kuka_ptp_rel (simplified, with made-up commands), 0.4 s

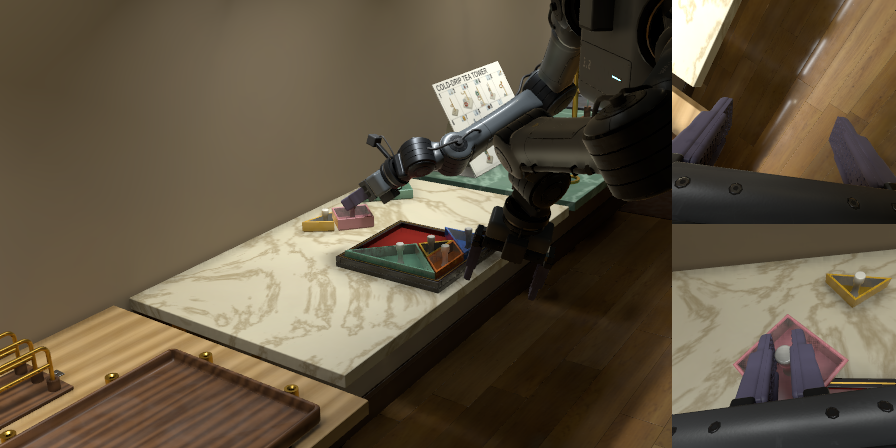R joints -12 50 -24 108 27 -54 -125, 480 -458 137, 68 -43 -59, -53 -85 0, 17. L joints 76 57 -107 141 -52 -31 -132, 281 133 199, 15 -35 -93, -92 30 -26, 94. Torso joints 545. Base. Camera 591 1323 770, -4 -93 -36, -100 6 -4

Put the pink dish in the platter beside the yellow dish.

R: PTP_REL {A1 -17.19, A2 8.61, A3 -1.26, A4 10.26, A5 17.75, A6 3.08, A7 -1.91}
R: GRIP(0.0)
L: PTP_REL {A1 0.10, A2 -0.03, A3 0.04, A4 0.07, A5 -0.11, A6 0.05, A7 0.16}
